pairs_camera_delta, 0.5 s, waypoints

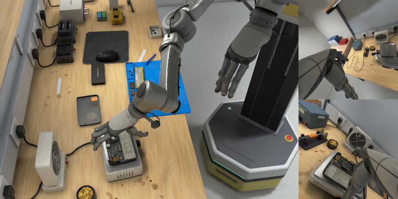R -97 155 1108, 0 68 73, -97 18 -17, 104, tips 6 -38 115, 25 142 113, 6 141 114, -11 143 109. L 220 -62 830, 1 68 73, 61 -58 53, 104, tips 9 10 133, 25 -112 135, 6 -113 135, -11 -113 131. Camera 1001, -1 -68 -73

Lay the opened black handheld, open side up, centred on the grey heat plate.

R: position x=+1 y=-19 z=-19 thumb thumb_x=+0 thumb_y=-1 thumb_z=-1 index index_x=+0 index_y=+0 index_z=-1 middle middle_x=+0 middle_y=+2 middle_z=-1 ring ring_x=+0 ring_y=+1 ring_z=-1 | L: position x=+0 y=+0 z=+0
